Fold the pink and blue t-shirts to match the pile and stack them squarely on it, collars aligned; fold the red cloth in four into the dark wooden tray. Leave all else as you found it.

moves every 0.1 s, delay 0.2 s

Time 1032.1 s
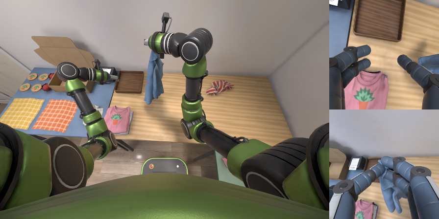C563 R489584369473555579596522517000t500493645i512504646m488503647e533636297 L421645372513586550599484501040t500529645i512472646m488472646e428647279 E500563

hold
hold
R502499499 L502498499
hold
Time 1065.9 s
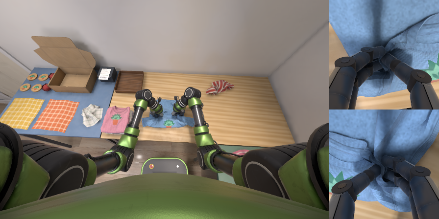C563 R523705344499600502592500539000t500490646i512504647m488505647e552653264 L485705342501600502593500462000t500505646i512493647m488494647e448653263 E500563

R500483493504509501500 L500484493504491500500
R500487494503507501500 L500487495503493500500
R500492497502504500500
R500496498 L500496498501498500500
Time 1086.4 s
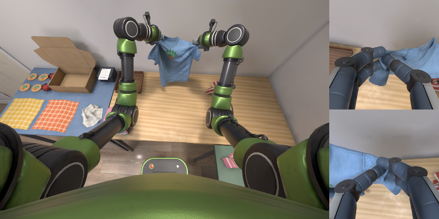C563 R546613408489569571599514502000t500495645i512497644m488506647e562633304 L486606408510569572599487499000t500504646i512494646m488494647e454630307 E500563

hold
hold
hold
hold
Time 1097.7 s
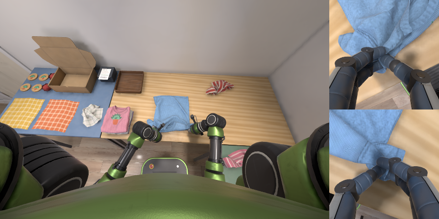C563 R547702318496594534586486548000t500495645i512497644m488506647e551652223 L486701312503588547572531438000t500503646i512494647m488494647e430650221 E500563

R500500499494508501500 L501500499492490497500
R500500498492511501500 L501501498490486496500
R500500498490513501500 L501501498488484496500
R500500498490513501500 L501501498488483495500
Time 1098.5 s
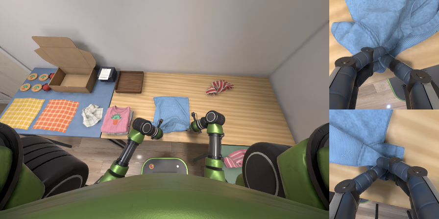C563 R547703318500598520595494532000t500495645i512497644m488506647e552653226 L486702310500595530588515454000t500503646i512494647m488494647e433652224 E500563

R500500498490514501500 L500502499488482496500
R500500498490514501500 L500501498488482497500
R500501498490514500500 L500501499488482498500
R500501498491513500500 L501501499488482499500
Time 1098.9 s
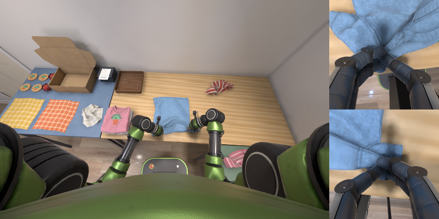C563 R547703317501600509599498517000t500495645i512497644m488506647e552653229 L486702310499599516596505472000t500503645i512493647m488494647e436652226 E500563

R500501499491513499500 L501502498488482500500
R500501499491514499500 L500501499488482501500
R500501499490514499500 L500501499488482501500
R500501498490514499500 L500501499488482501500
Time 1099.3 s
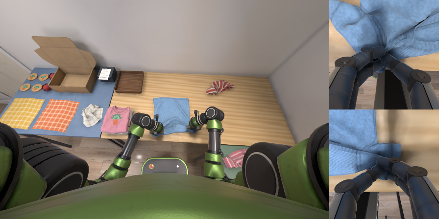C563 R547703316501600498600499502000t500495645i512497644m488506647e552654232 L487703309499600502600502491000t500503645i512493647m488494647e437653229 E500563

R500501498490514499500 L500502499488481501500
R500501498491513499500 L500501499488482501500
R499501498492512499500 L499501499490484500500
R499501499494509499500 L500501499492488500500
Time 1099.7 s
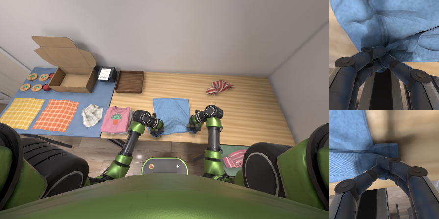C563 R547704316501599487599497487000t500495645i512497644m488506647e553654235 L486704309498599488599503511000t500503645i512493647m488494647e439654233 E500563

R499500499496506500500 L500500499495492500500
L500500499
hold
hold
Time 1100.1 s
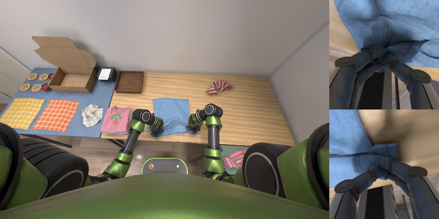C563 R547704315500598480597495477000t500495645i512497644m488506647e553654237 L486704309500598479597504524000t500503645i512493647m488494647e440654235 E500563

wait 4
Rt500528482 L499500499
R500500499t500520488i500491494m500482490 Lt500480487i500517491m500516491
R499500498t500500497i500509500m500500497 L500501499t500501496i500500497m500499497
R498501497t500484501i500520502m500514499 L501501498t500518500i500486500m500485500
R496501497t500480501m500517499 L502501498t500521501i500484500m500482500
R494501497t500478502i500519502m500518500 L503501497t500521502i500484501m500482501
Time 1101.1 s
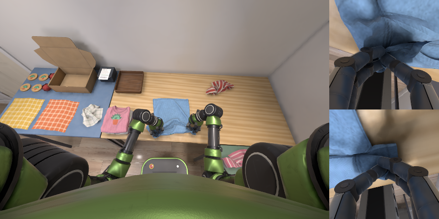C563 R547704315500598479597495477000t500495644i512500645m488507647e553654237 L486704309501598479597505524000t500504645i512492647m488494646e440654235 E500563

R493500497t500490501i500511501m500509501 Lt500509500i500492500m500492500
R493500497t500498500m500502500 L503500497t500502500i500498500m500498500
R492499497 L503500497
R491499496t500503499i500497499 L504499496t500498500i500502500
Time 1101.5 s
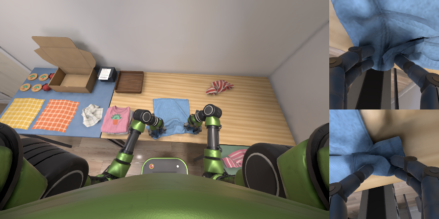C563 R545705315500598479597495477031t500474645i512520646m488524646e553654236 L487705308500598479597505524032t500525646i512477647m488476646e440654235 E500563

R488499494t500506498i500494498m500496499 L506499495t500494498i500505499m500504499
R485500491t500507498i500492498m500494499 L507499493t500492498i500507499m500506499
R481500487m500495499 L509500490t500495499i500505499m500504499
R479500483t500502500i500497500m500498500 L509500486t500504502i500497501m500498501
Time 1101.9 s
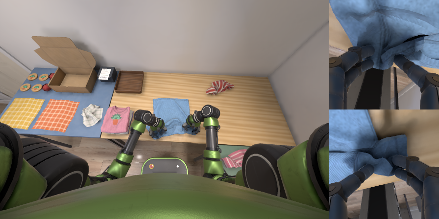C563 R543705314500598479597495477027t500477645i512520646m488523646e554654235 L488705307500598479597505524028t500523645i512478646m488477646e440654234 E500563

R479499479500500500500t500500501i500499501 L509500482t500506502
R482499475t500498501i500501501 L508499478i500495501
R486499471 L507499476
R490498469t500495501i500508501m500504501 L505498474
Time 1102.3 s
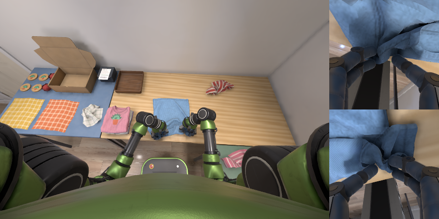C563 R536705309500598479597495477018t500482644i512515645m488519645e555654230 L491705304500598479597505524025t500522645i512480647m488479646e438654233 E500563

R495496470 L502496475
R500492472t500496501 L499491476501500500500
R507485477504500500500 L496485480504500500500
R514478483508500500500 L493478486508500500500
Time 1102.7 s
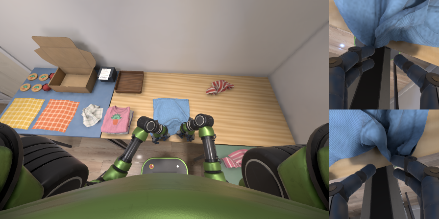C563 R533704300500598479597495477026t500478645i512520646m488521646e556652222 L493704296500598479597505524029t500524646i512477647m488478647e434653228 E500563

R524471495513500500500 L489471496512500500500
R530468505515500500500 L486468504515500500500
R525475508 L488475507
R515486506507500499500 L493486505507500500500
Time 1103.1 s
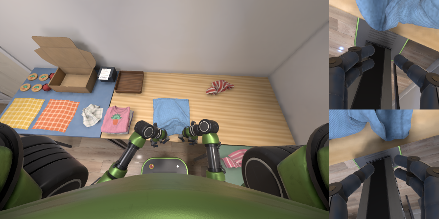C563 R536699295500599486597497477030t500476645i512523646m488523646e555648212 L491698292500599486597503525029t500524646i512477647m488478647e429651222 E500563

R506495503
hold
R501500500500500500500
hold
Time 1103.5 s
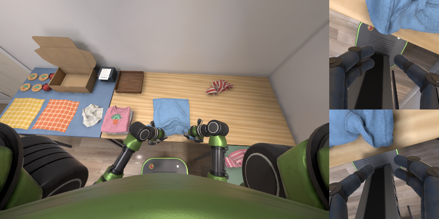C563 R543692297500600497597499476030t500476645i512523646m488523646e551647210 L488692294500600496597501525029t500524646i512477647m488478647e427649218 E500563

hold
hold
R499496506501499500500t500496500i500504500m500504500 L498496508501501500500t500505500i500496500m500495500
R498493514503499500500 L495493517503502500500
R496488525505498500500 L492488530505502500500t500504500m500496500
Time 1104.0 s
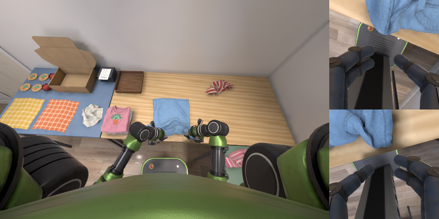C563 R543692297500600497597499476030t500476645i512523646m488523646e550647210 L488692294500600497597501525029t500524646i512477647m488478647e427649218 E500563

R496485534507497500500m500502500 L490486539507503501500
R496485540508497500500 L489485546508503501500
R497486543508497500500 L488486548509503501500
R497489545508497500500 L488489549509503501500
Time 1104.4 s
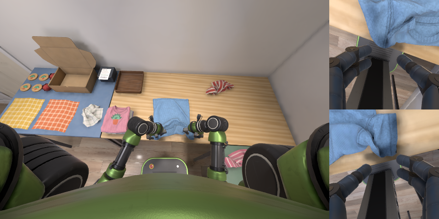C563 R542689305500600502598500479037t500472645i512527646m488527647e552649215 L486689303500600502598499522038t500528646i512474647m488473647e432651221 E500563

R498492545508496500500 L488492549508504501500
R498495547506496500500 L489496550505504501500
R500498548503496500500 L490498551502504500500
R501501550500496500500 L491501552500504500500
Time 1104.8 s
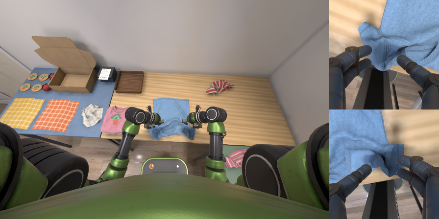C563 R541685320500599511598502482038t500472645i512527646m488527647e553653226 L482685319500599511598498518038t500528646i512473647m488473647e438653229 E500563

R503504552498495500500 L491504553498505501500
R504506553497495500500 L492506553497505501500
R505508553497495499500 L492508553497505501500
R505509552497495499500 L494509552497505500500
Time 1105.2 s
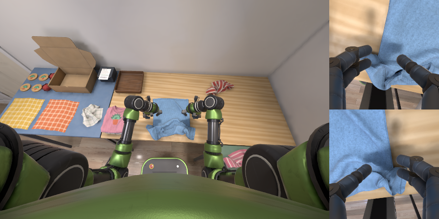C563 R541686336500599511599502487038t500472645i512527646m488527647e554655242 L479686336500599511599499513038t500528646i512473647m488473647e444655244 E500563

R505510552497495499500 L494510551497505500500
R505512550497495500500 L495511550497505500500
R504514549496495500500 L495514549497505500500
R504518547496495500500 L496518547496505501500
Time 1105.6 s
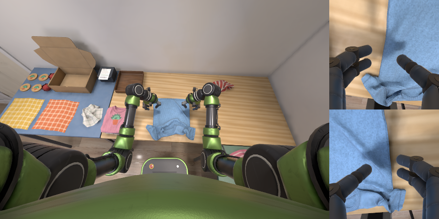C563 R543690353500600506600500493038t500472645i512527646m488527647e555654261 L477689352500600506600500508038t500528646i512473647m488473647e447653262 E500563

R503522545496495500500 L497522544496504501500
R502522537497496500500 L498522537497504500500
R501519528498497500500 L499519528498503500500
R500512516 L500512516
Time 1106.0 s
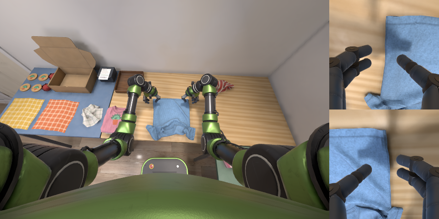C563 R544696368500600501600500498038t500472645i512527646m488527647e556649279 L476696367499600501600501503038t500528646i512473647m488473647e448649279 E500563

L500505507
R500501501 L500501501500500500500
hold
hold
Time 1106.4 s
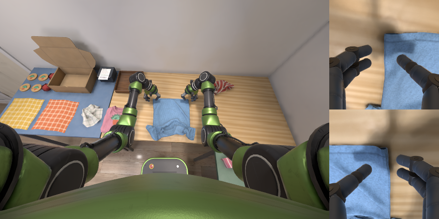C563 R544700373500600500600500500038t500472645i512527646m488527647e557645287 L476700373499600500600501500038t500528646i512473647m488473647e449645286 E500563

hold
hold
R500504499 L500504500
R500508497 L501509499
